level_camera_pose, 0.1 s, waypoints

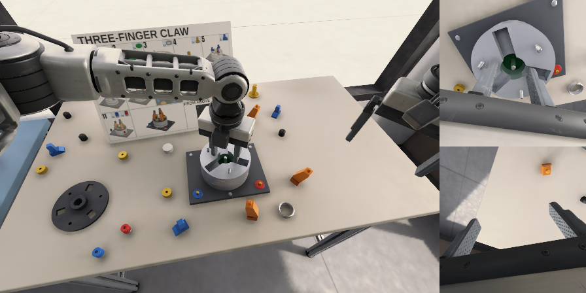R 307 295 223, 0 100 0, -75 0 67, 110. L 14 404 297, 0 100 0, 93 0 -36, 47. Base. Head 0 52. Camera 488, 0 78 62, 100 0 0
R577574306500600500425500567110 L503601324500600500593500464047 B500500500 E500500

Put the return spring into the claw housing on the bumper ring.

R577573306500600500425500566110 L504601324500600500593500464047 E503499
